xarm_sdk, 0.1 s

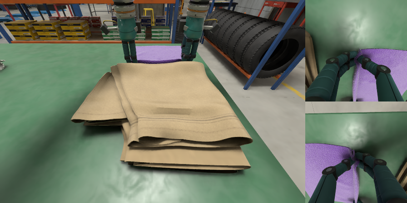R 642 -126 841, 9 4 -99, -99 -6 -10, 0, tips 0 -10 146, 12 5 147, -12 7 145. L 635 76 840, 10 -2 -100, 99 3 10, 0, tips 0 11 146, 12 -5 147, -12 -5 146. Base. Head 0 43. Camera 191 0 1038, 73 0 -68, 0 -100 0
right.set_servo_cartesian([642.1, -125.8, 841.3, -174.5, 1.7, -86.5])
right.set_gripper_position(0)
right.move_thumb(0.0, -10.3, 145.7)
right.move_index(11.5, 5.4, 146.9)
right.move_middle(-11.5, 6.6, 145.2)
left.set_servo_cartesian([634.9, 76.3, 839.9, 174.5, 1.5, 91.8])
left.set_gripper_position(0)
left.move_thumb(0.0, 10.9, 145.6)
left.move_index(11.5, -5.1, 147.0)
left.move_middle(-11.5, -4.8, 146.4)
base.move(0.0, 0.0, 0.0)
head.move(0.0, 42.9)

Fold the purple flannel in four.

right.set_servo_cartesian([644.2, -125.8, 858.3, -173.9, 1.7, -86.5])
right.move_thumb(0.0, 13.3, 131.6)
right.move_index(11.5, -13.8, 136.6)
right.move_middle(-11.5, -9.1, 137.5)
left.set_servo_cartesian([636.0, 77.3, 856.9, 174.0, 1.5, 91.8])
left.move_thumb(0.0, -13.3, 133.1)
left.move_index(11.5, 13.4, 137.5)
left.move_middle(-11.5, 13.2, 137.2)
